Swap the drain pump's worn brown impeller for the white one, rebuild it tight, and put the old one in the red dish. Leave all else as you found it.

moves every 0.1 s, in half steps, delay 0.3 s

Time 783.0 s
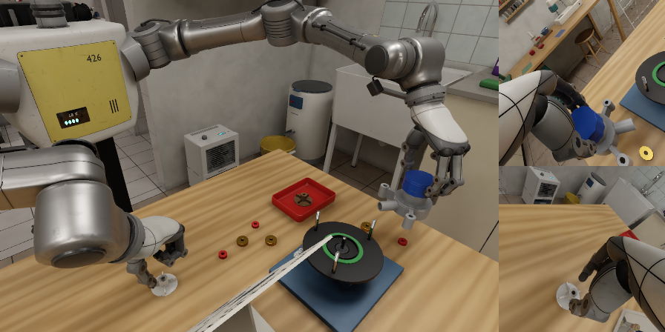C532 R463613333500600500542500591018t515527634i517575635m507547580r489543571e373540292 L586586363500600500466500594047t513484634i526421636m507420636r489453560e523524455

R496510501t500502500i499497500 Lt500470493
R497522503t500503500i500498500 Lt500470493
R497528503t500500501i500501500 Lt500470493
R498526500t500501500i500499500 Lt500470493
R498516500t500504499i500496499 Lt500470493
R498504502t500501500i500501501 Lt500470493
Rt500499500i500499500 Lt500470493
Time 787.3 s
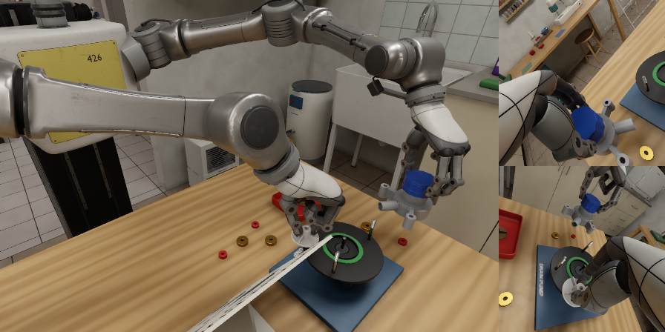C532 R530592338499600501600501510001t517539634i517565635m507548568r489546561e417525315 L586586363500600500466500594047t513484634i526421636m507420636r489453560e523524455

R520520500t501519493 Lt500470493
Rt501519493 Lt500470493
Rt501519493 Lt500470493
R496498501498500498500t501519493 Lt500470493
Rt501519493 Lt500470493
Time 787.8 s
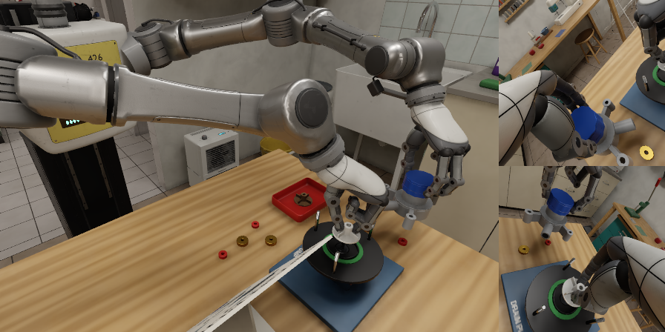C532 R545593340499600501598501483001t517539634i517565635m507548568r489546561e432528330 L586586363500600500466500594047t513484634i526421636m507420636r489453560e523524455

Rt501519493 Lt500470493
Rt501519493 Lt500470493
Rt501519493 Lt500470493
Rt501519493 Lt500470493
R494498499t501519493 Lt500470493
Rt501519493 Lt500470493
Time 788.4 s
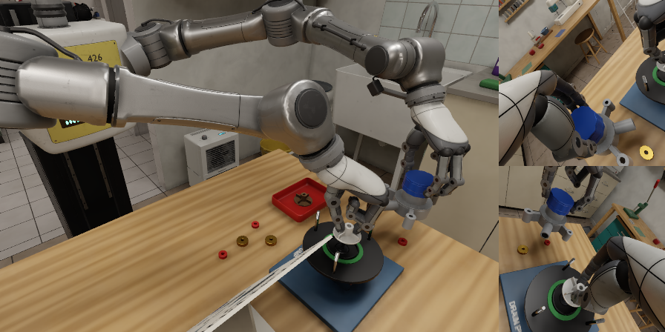C532 R545593340500600500599500483001t517539634i517565635m507548568r489546561e432528330 L586586363500600500466500594047t513484634i526421636m507420636r489453560e523524455

R494498499t500519493 Lt500470493
Rt500519493 Lt499470493
Rt500519493 Lt499470493
Rt500519493 Lt499470493
R494500501t500519493 Lt499470493
R494504501t500519493 Lt499470493
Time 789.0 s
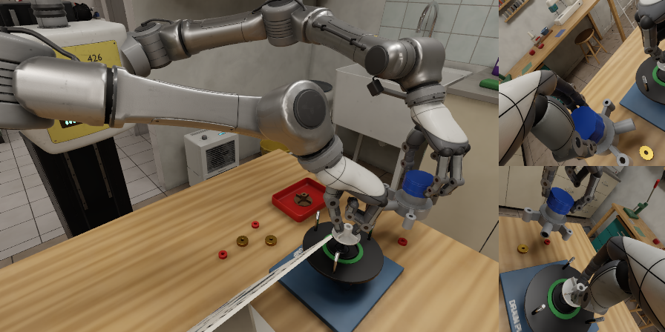C532 R545593340500600500599500483001t517539634i517565635m507548568r489546561e432528330 L586586363500600500466500594047t513484634i526421636m507420636r489453560e523524455

R494506501t500519493 Lt499470493
R496504501t500519493 Lt499470493
R496504501t500519493 Lt499470493
R496506501t500519493 Lt499470493
R494508501t500519493e510506508 Lt499470493
R496508499t500519493 Lt499470493
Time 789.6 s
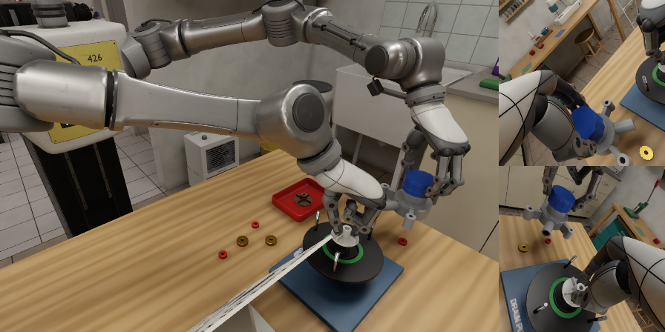C532 R545594340500600499599500483001t517539634i517565635m507548568r489546561e432528329 L586586363500600500466500594047t513484634i526421636m507420636r489453560e523524455

R496508501t500519493 Lt499470493
R496512501t500519493 Lt499470493
R496514501t500519493 Lt499470493
R496514499t500519493 Lt499470493
R496512499t500519493 Lt499470493
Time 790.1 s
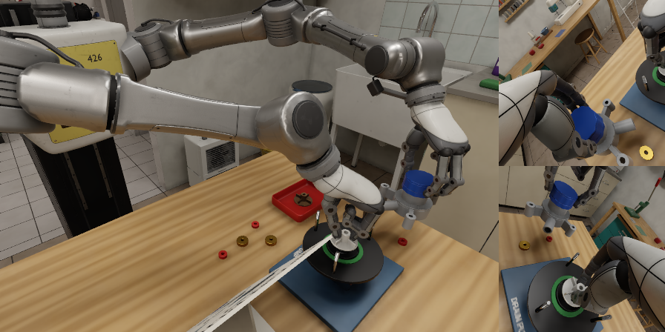C532 R545597340500600499599500483001t517539634i517565635m507548568r489546561e432529330 L586586363500600500466500594047t513484634i526421636m507420636r489453560e523524455

R494510499t500519493 Lt499470493
R496506501t500519493 Lt499470493
R496502501t500519493 Lt499470493
R496500501t500519493 Lt499470493
Rt500519493 Lt499470493
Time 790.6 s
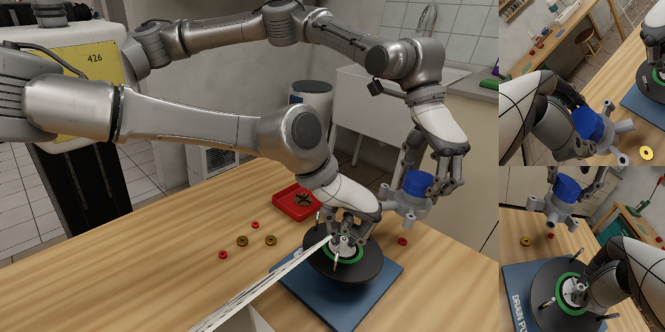C532 R544601340500600500599500483001t517539634i517565635m507548568r489546561e432531329 L586586363500600500466500594047t513484634i526421636m507420636r489453560e523524455

Rt500519493 Lt499470493
Rt500519493 Lt499470493
Rt500519493 Lt499470493
Rt500519493 Lt499470493
R496498499t500512496i502489496 Lt499470493
Rt500502500i500498500 Lt499470493
Rt500499500i500501500 Lt499470493
R496498501 Lt499470493
Rt500499500 Lt499470493
Ri500501500 Lt499470493
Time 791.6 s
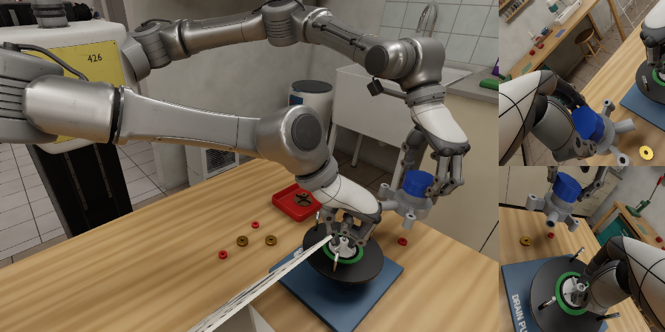C532 R544601340500600500599500483004t516538634i517567635m507548568r489546561e432532329 L586586363500600500466500594047t513484634i526421636m507420636r489453560e523524455

Rt500496500i500504500 Lt499470493
Rt499491499i500507500m500501503r500498504 Lt499470493
Rt499492500m500500505r500499506 Lt499470493
Rt499495500i499502500m499500506r500499506 Lt499470493
Rm499500506r500499506 Lt499470493
Rm500500504r500498505 Lt499470493
Lt499470493
Rm500500502 Lt499470493
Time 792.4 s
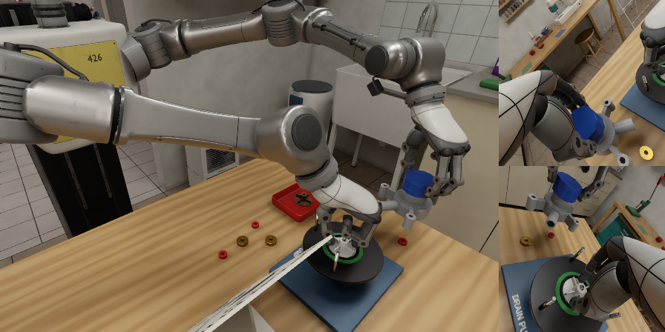C532 R545601340500600500599500483015t515530634i517574635m507548573r489545566e432532329 L586586363500600500466500594047t513484634i526421636m507420636r489453560e523524455

Rt499498500 Lt499470493
R496488501t499496501i500501501m499500502 L494486501t499470493
R496466501m500500502 L494464501t499470493
R494444501 L487444497t499470493
R492432502500502500500t500501500m500499501 L466436485t499470493
R482436502t500500499i500500499m500499501e492464502 L445442473t499470493
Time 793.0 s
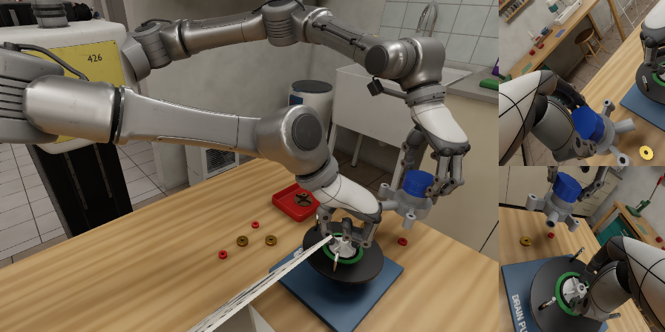C532 R545601340500600500599500483017t515528634i516574635m507548578r489543571e432532329 L586586363500600500466500594047t513484634i526421636m507420636r489453560e523524455

R458452503500502500500t500498499i500503499 L428460462t499470493e487466488
R427476503500504500500 L421478458t499470493e486468484
R399502505 L416488453t499470493e486472481
R381520507500504502500 L415490455t499470493e487476478
R375528508502504502500 L415490455t499470493e485478477
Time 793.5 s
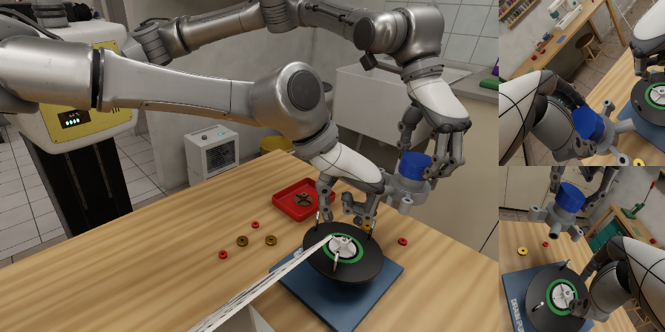C532 R541587340500600499598500481019t515526634i516575635m507547580r489543571e428522327 L577573358500600500466500594047t513484634i526421636m507420636r489453560e521515456

R375528510502504502500 L417492456t499470493e484480471
R373530511502504502500 L417494456t499470493e483482467
R375534508500504502500 L426502461t499470493e485488468
R381542509501504504500 L447518472t499470493e492502473
R401552507501504504500 L472524485t499470493e498510480
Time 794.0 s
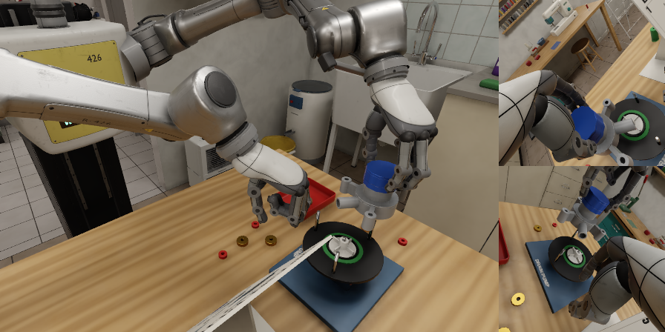C532 R512590342501600499597499478022t514524634i516578635m507547580r489543571e408516311 L556571346500600500466500594047t513484634i526421636m507420636r489453560e517506452

R442558506 L489518498t499470493
R477554505 L496504501498502500500t499470493
R493532504 Lt499470493
Lt499470493
Lt499470493
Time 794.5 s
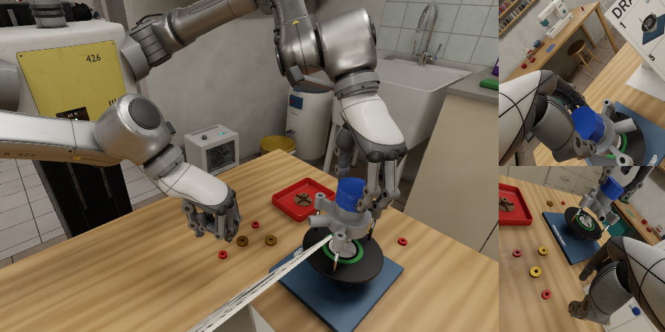C532 R486602343501600499597499474022t514524634i516578635m507547580r489543571e392522300 L544575339500600501466500594047t513484634i526421636m507420636r489453560e515504448

Lt499470493
Lt499470493
Lt499470493
R502498502 L498498502t499470493
R503498503 Lt499470493
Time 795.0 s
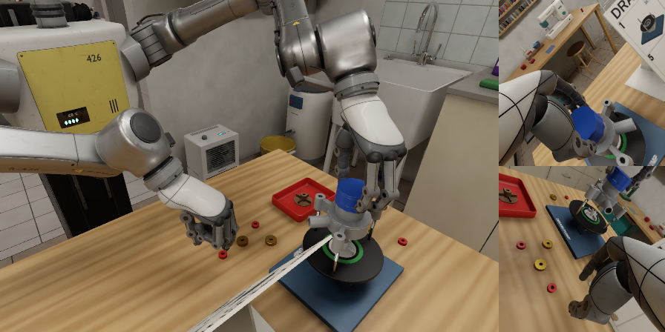C532 R485606343500600499597500474022t514524634i516578635m507547580r489543571e392526300 L544575339500600500467500594047t513484634i526421636m507420636r489453560e515505448

Lt499470493
Lt499470493
Lt499470493
Lt499470493
L498498500500498500500t499470493
L500500498502496500500t499470493
L500502498502496500500t499470493
L498502500t499470493
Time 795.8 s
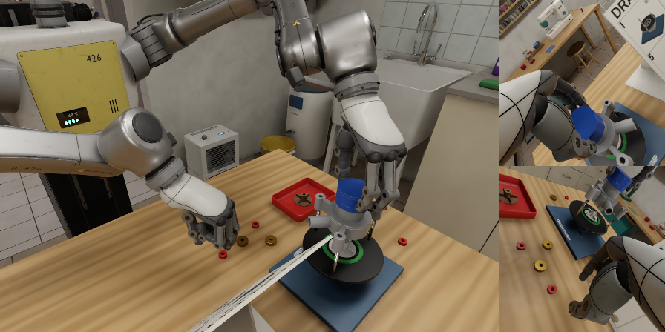C532 R486606344500600499597500474022t514524634i516578635m507547580r489543571e393526300 L544575339500600500467500594047t513484634i526421636m507420636r489453560e515505448

L498502502t499470493
L499504504t499470493
L498506502t499470493
L498506502t499470493
L497508503t499470493
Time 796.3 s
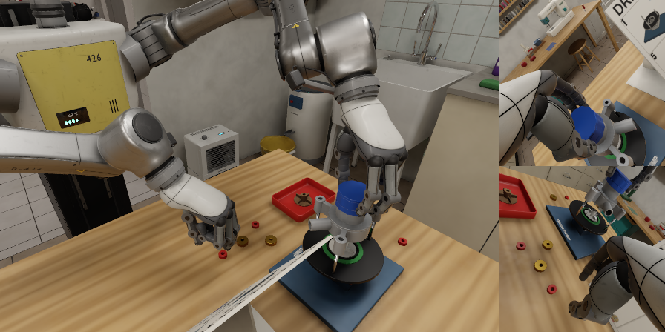C532 R486606343500600499597500474022t514524634i516578635m507547580r489543571e393526300 L545576339500600501465499594047t513484634i526421636m507420636r489453560e515505447

L497512503t499470493
L498514502t499470493
L498516500t499470493
L496516501t499470493
L497514503t499470493
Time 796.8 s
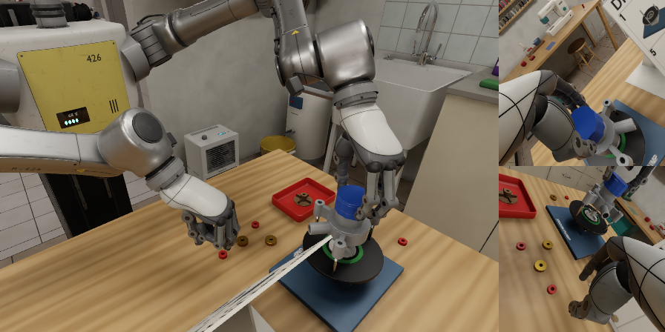C532 R486606344500600499597500474022t514524634i516578635m507547580r489543571e393526300 L545579339500600501465499594047t513484634i526421636m507420636r489453560e515506447

L497512503t499470493
L498512502t499470493
L496512501t499470493e499508488
L496510501t499470493e497506488
L497508503t499470493
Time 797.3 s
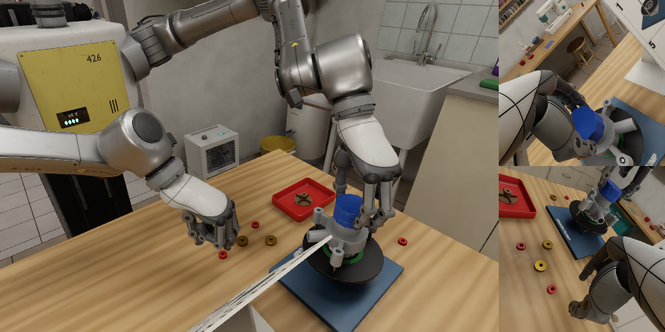C532 R486606344500600499597500474022t514524634i516578635m507547580r489543571e393526300 L545583339500600501465499594047t513484634i526421636m507420636r489453560e516508446

L498508502t499470493
L498506502t499470493
L498506502t499470493
L497504503t499470493
L496502501t499470493
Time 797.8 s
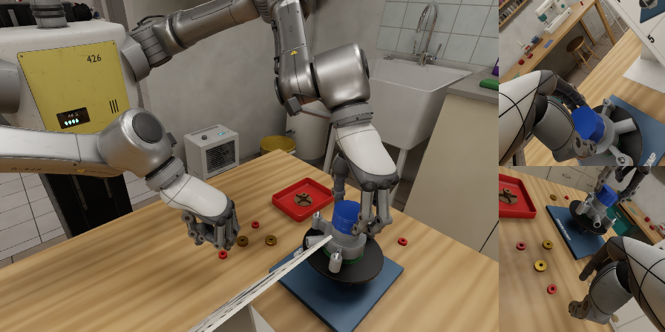C532 R486606344500600499597500474022t514524634i516578635m507547580r489543571e393526300 L545586339500600501465499594047t513484634i526421636m507420636r489453560e516509446

L496500501t499470493
L498500502t499470493
L498500502t499470493
Lt499470493
Lt499470493
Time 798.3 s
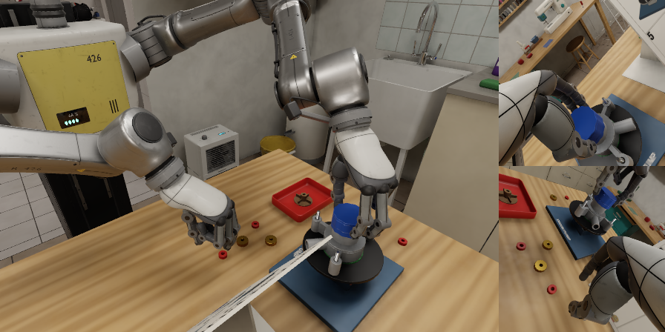C532 R486606344500600499597500474022t514524634i516578635m507547580r489543571e393526300 L545588339500600501465499594047t513484634i526421636m507420636r489453560e516510445

Rt500498501i500503501 Lt499470493
Rt498490502i499513502 Lt499470493
Rt496478501i499524501 Lt499470493
Rt495472499i500528498 Lt499470493
Rt496476497i501521497 Lt499470493
Lt499470493
Lt499470493
Lt499470493
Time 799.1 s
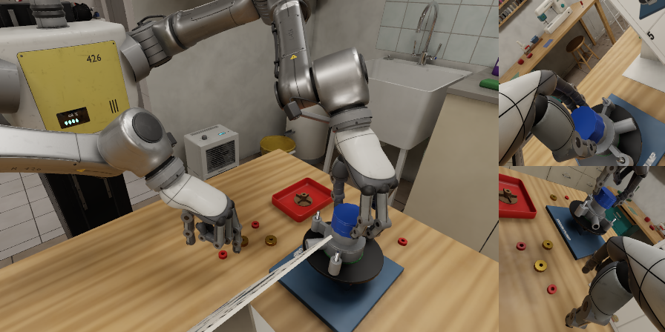C532 R486606344500600499597500474055t511503636i515601636m507547580r489543571e393526300 L545588339500600501465499594047t513484634i526421636m507420636r489453560e516510445

R498498500500502500500t500502500i500499500 Lt499473494i498513497m500514495
R501506506500506500500t501507501i500496501 Lt499488498i499506499m500506498
R505518515500514500500t502510501i500493501 Lt500501500i500499500m499500500
R511532522500524500500t502511501i500491501 Lm500499500
R514542528500530500500t502511500i500490500 Li500499500m500499500
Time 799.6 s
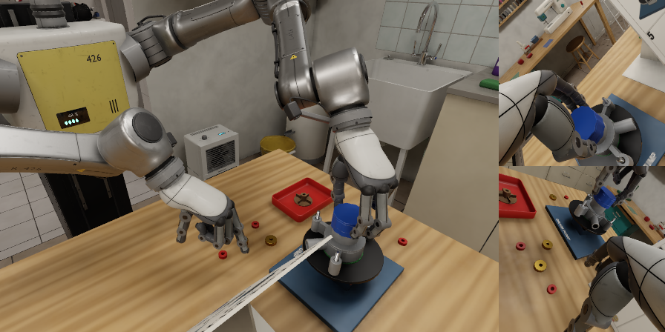C532 R486606343500600499596500473072t509491633i516611634m507547580r489543571e393526300 L545588339500600501465499594048t513484634i526421636m507420635r489453560e516510445

R512542526500526498500t502510497i500490500 Lt500499500i500499500m500499500
R506536519500516498500t502511493i500490496 Lt500501500i500498500m500498500
R502522510500508500500t503510490i500490493 L496484501t499504500i500493500m500494500r500501502
R498510502t503510491i500490490 L496462501t499507500i499490500m500491500r500502505
Rt502510495i500490492 L498444502i499490500m500492500r500503507
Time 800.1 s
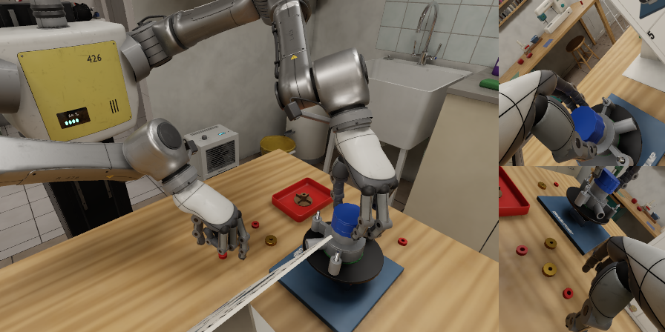C532 R489616349500600500589500454047t512509632i516596635m507547580r489543571e403534303 L545588339500600501465499594052t513486634i527419636m507417635r489453560e516510445

Rt502508498i501490495 L499438506t500502500r500502507
Ri501490498 L514460517500498500500t500499500i500498500r500501506e498488511
Ri501494500 L533494538500496500500t500498500m500501500r500500504e509502521
Rt500502500i500496500 L551530555500496500500t501495500i500504500m500505500e517520531
Rt500503500i500498500 L561552565500496500500t501492500i500507500m500508500e522534536
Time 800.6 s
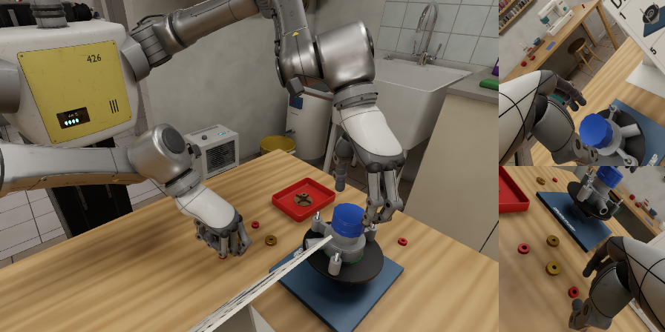C532 R489618350500600500588500452023t515524622i517579624m507547580r489543571e405537304 L545577340500600500465500594069t512492634i526407636m507408635r489457568e516506447

Rt499498499i500496499 L564560568500494500500t502490500i500510500m500510500e524540536
Rt500499500i500499500 L562562571t502489500i500511500e524542536
Rt500501500 L557566566500496500500t501496500i500505500m500505500e521544530
Rt501507499i501495498m500500499r500501499 L551572557500496500500t500498500i500505500m500504500e517546521
Rt501512497i502490496m500500496r500500497 L535568538500496498500t500498500
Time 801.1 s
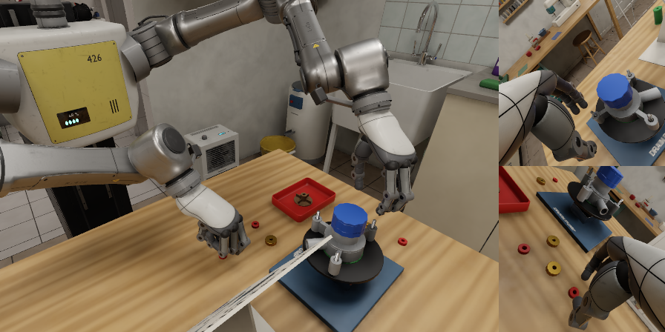C532 R489618350500600500588500452018t516526622i518572623m507547580r489543571e405537304 L560588355500600501460499592050t513483634i526416636m507417636r489456571e519510457

Rt500501500i500501500m500500501r500500501 L514560517t500496499i500504499m500502499
L499538504t500501500i500501500m500501500
Rm500500502r500500502 Lt500499500
Rm500500501 Lt500494499i499503499m500504499r500500499
Lt500501500i500499500m499500500
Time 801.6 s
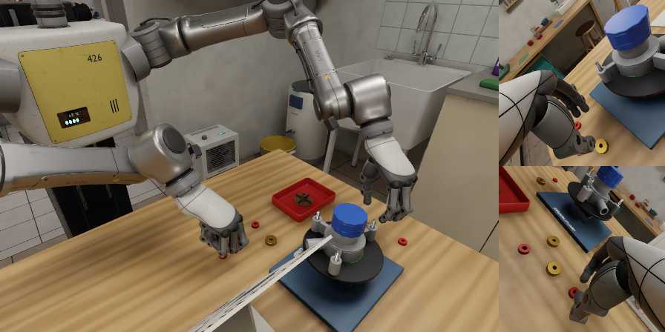C532 R489618350500600500588500452009t517532621i519568622m507547579r489543570e405537304 L570605365500600500458500591038t514477634i526423635m507422635r489456571e524520462

L496498501t500500501i500499500m500499500r500500501
R498498500 Lr500500501
hold
hold
hold
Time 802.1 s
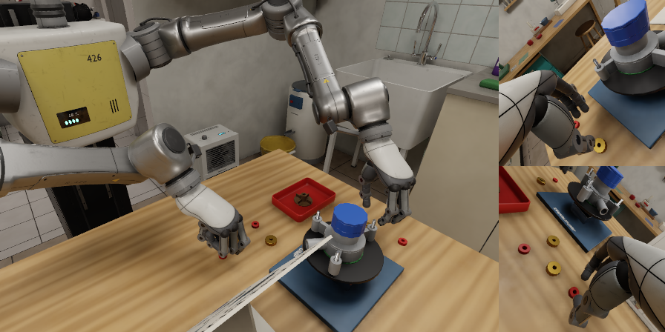C532 R489618350500600500588500452015t516529622i518572623m507547580r489543571e405537304 L570606365500600500458500591038t514477634i526423635m507423635r489456571e524521462

hold
hold
R496498499
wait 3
R498512500
R496526501t500502500i500498500m500500498r500500499
R496530501t500501500i500500501m499500500r500501500e507520503
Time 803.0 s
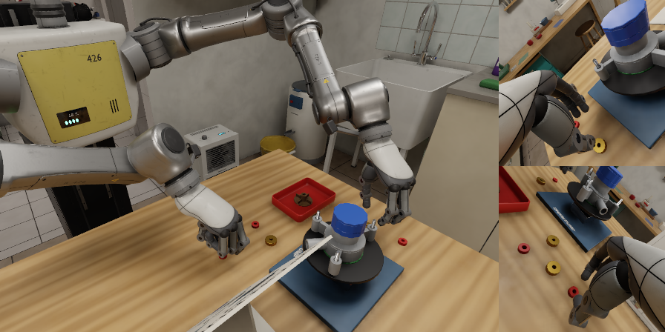C532 R489618350500600500588500452015t516529622i518572623m507547580r489543571e404537304 L569606365500600500458500591038t514476635i526423635m507422635r489456572e524521462

R496524499t500502500i500499500m500500499r500500499
R498512498t500500501i500501500m500500501r500500501
R498504500
R496502501t500499500
Rt500502500i499500501
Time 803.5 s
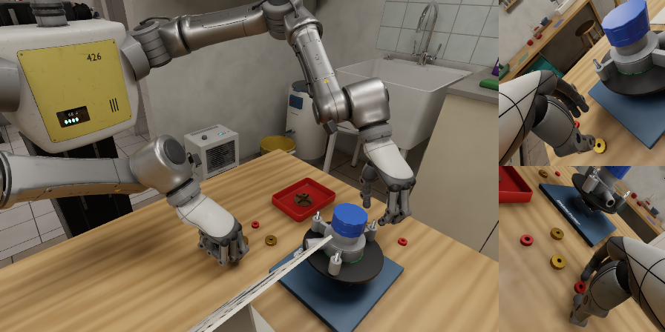C532 R489623350500600500588500453013t516530622i518571623m507547580r489544571e405540304 L570606365500600500458500591038t514476635i526423635m507422635r489456572e524520462

Rt501505500i500496501
hold
Rt501505500i501496500
Rt501505500i501495500
Rt501505500
Rt500501500i499500500
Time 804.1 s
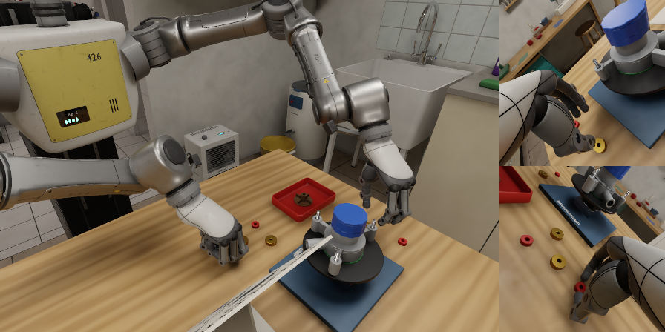C532 R489623350500600500588500453008t517534622i518570623m507547580r489543572e405541304 L569606365500600500458500591038t514476635i526423635m507422635r489456572e524520462

Rt500501499i500499499m500500498r500500498
Rm500500497r500500497
Rt500502499i500498500m500500497r500500497
Rm500500497r500501497
hold
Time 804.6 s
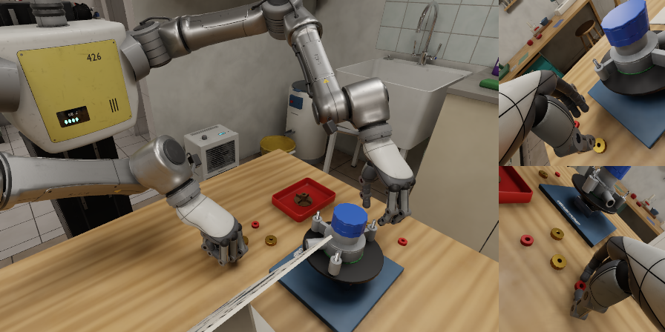C532 R489623350500600500588500453004t517537622i518568623m507547580r489543571e405541304 L569606365500600500458500591038t514476635i526423635m507422635r489456572e524520462

hold
R496488499
R498474498
R505456497
R515446493
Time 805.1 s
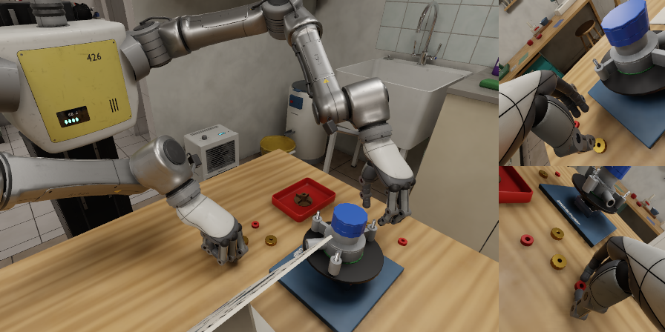C532 R489623350500600500588500453004t518537622i518568623m507547576r489544567e405541304 L569606365500600500458500591038t514476635i526423635m507422635r489456572e524520462

R539440481e511456512
R567438467e520456518
R583438460e530464524
R587436457e535466529
R585438457
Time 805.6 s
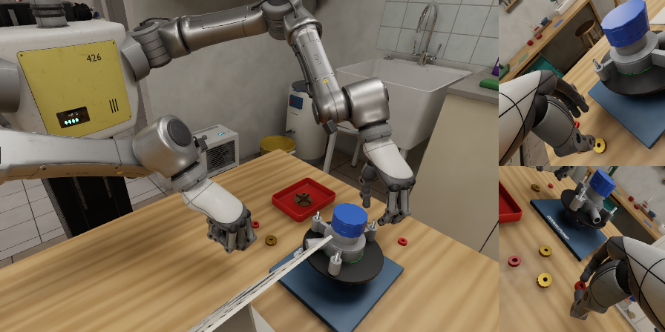C532 R495611347500600500588500452004t518537622i518568624m507547576r489544567e405533305 L569606365500600500458500591038t514476635i526423635m507422635r489456572e524520462

R585438457
R587438457
R587440457
R587450457e556498551
R581464458
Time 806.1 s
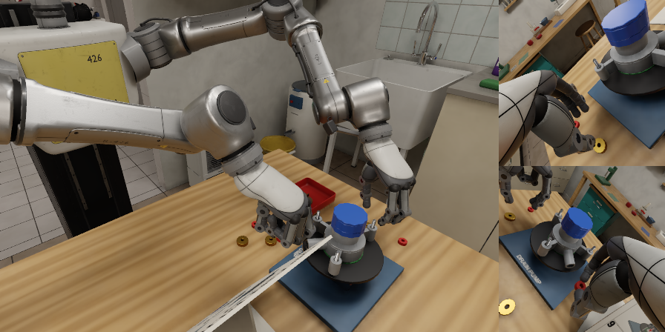C532 R518596336499600501588501453004t518537622i518568624m507547576r489544567e414524312 L570606365500600500458500591038t514476635i526423635m507422635r489456572e524521462

R553500472497502497500
R520532488t499502500i500497499
R499532494
hold
hold
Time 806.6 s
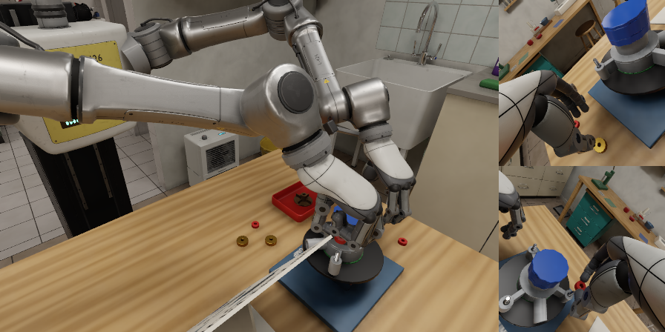C532 R538589327499600500588501452004t518537622i518568624m507547576r489544567e426524324 L570606365500600500458500591038t514476635i526423635m507422635r489456572e524521462

hold
hold
hold
hold
hold
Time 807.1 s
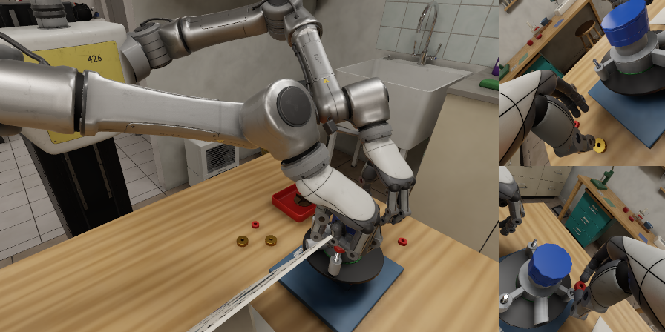C532 R537592326500600500588500452004t517537622i518568623m507547576r489544567e426527324 L570606365500600500458500591038t514476635i526423635m507422635r489456572e524521462

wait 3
R494502499
R492504500
R494506499
R496506499
R496506501
R496504501
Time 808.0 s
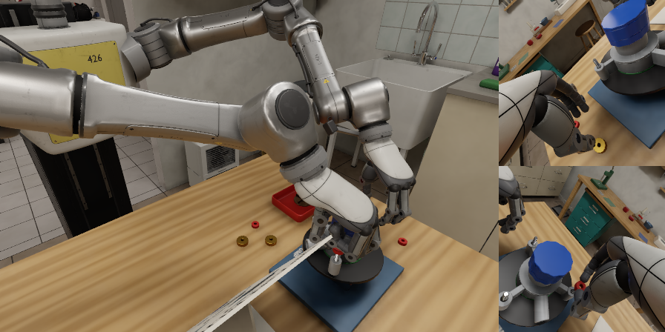C532 R537593326500600500588500452004t517537622i518568623m507547576r489544567e426527323 L570606365500600500458500591038t514476635i526423635m507422635r489456572e524521462

R498506500
R498508500
R496510501
R496510499
R496508499
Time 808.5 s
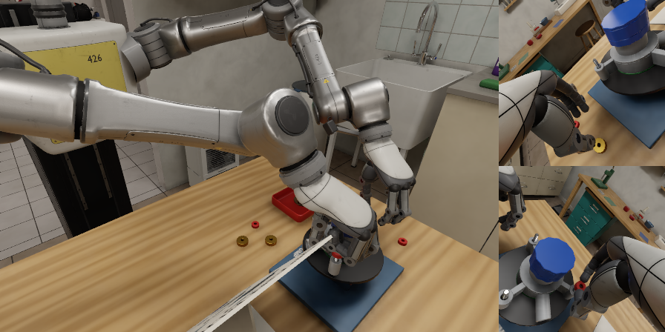C532 R537595326500600500588500452004t517537622i518568623m507547576r489544567e426529323 L570606365500600500458500591038t514476635i526423635m507422635r489456572e524521462

R496506501
R496504501
hold
hold
hold
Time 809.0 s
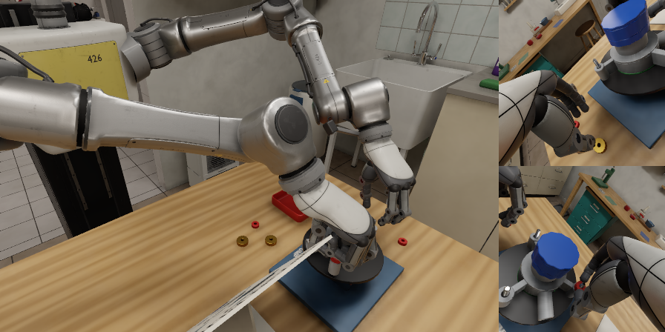C532 R537598326500600500588500452004t517537622i518568623m507547576r489544567e426530323 L570606365500600500458500591038t514476635i526423635m507422635r489456572e524521462

Rt499501500i500499500
Rt500500499i500499500
Rt500499500i500501500
hold
Rt500499500i500502500
Rt500498500
Rt499495500i499504500
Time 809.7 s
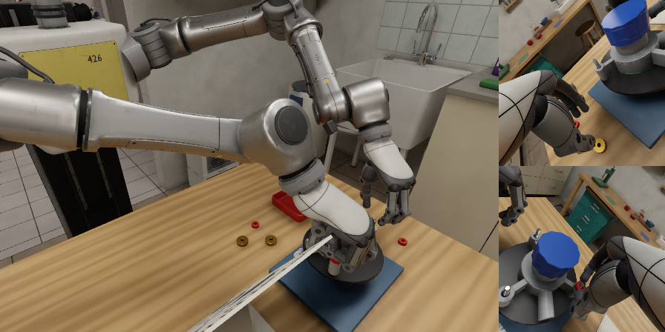C532 R537598326500600500588500452005t517536622i518568624m507547576r489544567e426531323 L570606365500600500458500591038t514476635i526423635m507422635r489456572e524521462

Rt499494500m500500502r500499502
Ri500501500m500500503r500499503
Rm500500504r500499503
Rr500500502
hold
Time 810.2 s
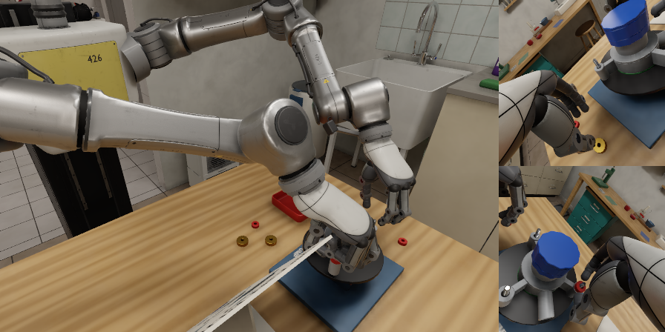C532 R537598326500600500588500452013t516531622i518573624m507547577r489544568e426531323 L570606365500600500458500591038t514476635i526423635m507422635r489456572e524521462

Rr500500501
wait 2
R496476501
R496454501e502474508
R490442502
R481448508t500499500i500502500
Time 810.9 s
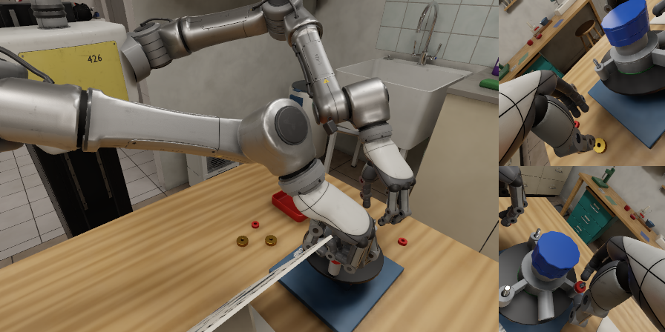C532 R537598326500600500588500452014t516529622i518572624m507547580r489543571e426531323 L570606365500600500458500591038t514476635i526423635m507422635r489456572e524521462

R457476517t499496500i499504500
R434506524
R415534535e454500459
R409548542e457506462
R411552554e467512470
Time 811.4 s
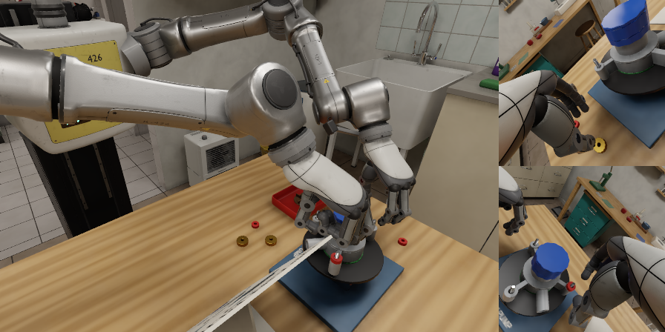C532 R531588329501600499588499452017t516527622i517575624m507547580r489543571e422523321 L570606365500600500458500591038t514476635i526423635m507422635r489456572e524520462

R419554562
R430554574
R438554583
R445556585e520534508
R453558578e522536510
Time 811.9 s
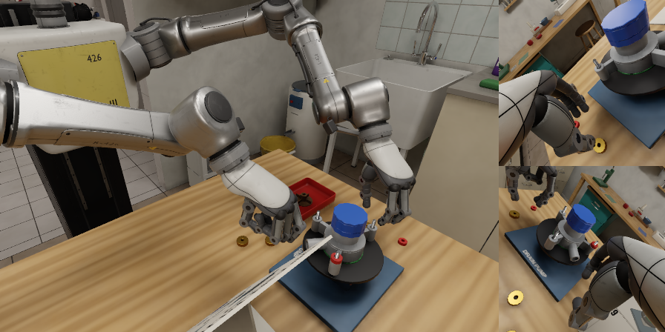C532 R510600342501600499588499452020t516526622i517576624m507547580r489543571e412524311 L569606365500600500458500591038t514476635i526423635m507422635r489456572e524520462

R470558549e520542508
R486552521e516540507
R495532503
hold
hold
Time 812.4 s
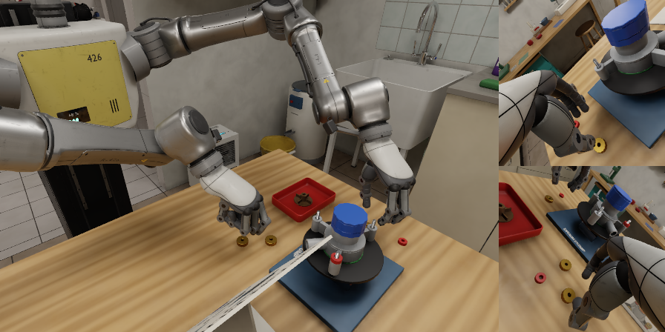C532 R499615359501600499588499452020t516526622i517576624m507547580r489543571e415533312 L570606365500600500458500591038t514476635i526423635m507422635r489456572e524520462

hold
hold
hold
hold
hold
R498512498t500501500i500499500
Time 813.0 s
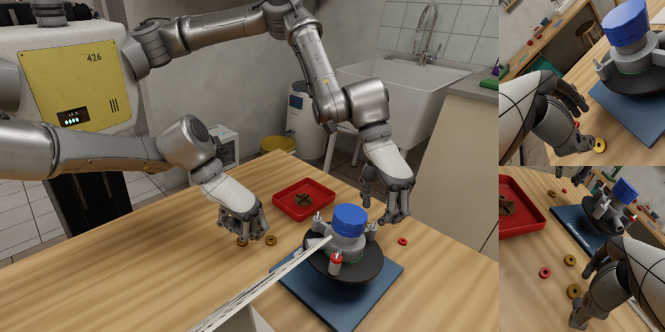C532 R499617359500600500588500452020t516526622i517576624m507547580r489543571e416536312 L570606365500600500458500591038t514476635i526423635m507422635r489456572e524520462

R498526498
R498530498
R498522498
R496512501
R496504501
hold
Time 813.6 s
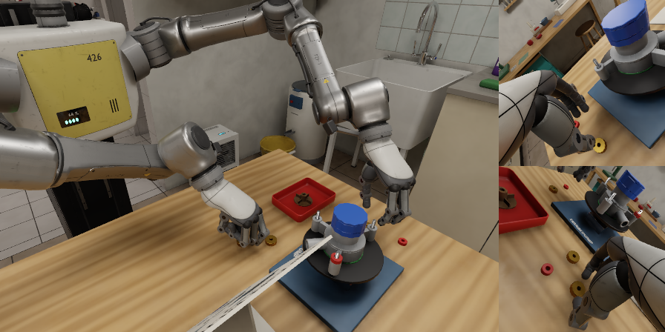C532 R499622359500600500588500452018t516526622i517575624m507547580r489543571e416539312 L570606365500600500458500591038t514476635i526423635m507422635r489456572e524520462

Rt500502500i500498500
Rt501505500i501495500
Rt501505500
Rt501505500i501495500
Rt501505500i500496500
